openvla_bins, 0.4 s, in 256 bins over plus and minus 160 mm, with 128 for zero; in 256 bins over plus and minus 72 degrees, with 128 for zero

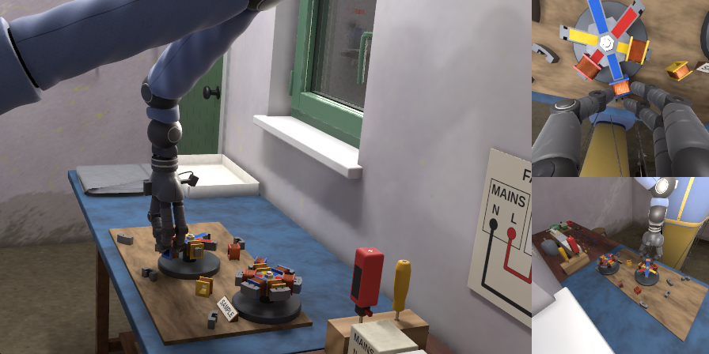R -235 152 1571, -4 96 27, 54 25 -81, 19, tips 0 -21 176, 15 25 179, -15 15 176. Base. Camera 690, 8 -96 -27

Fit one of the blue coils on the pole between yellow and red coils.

138 126 141 128 128 128 7 128 127 128 128 129 128 128 129 128 128 128 128
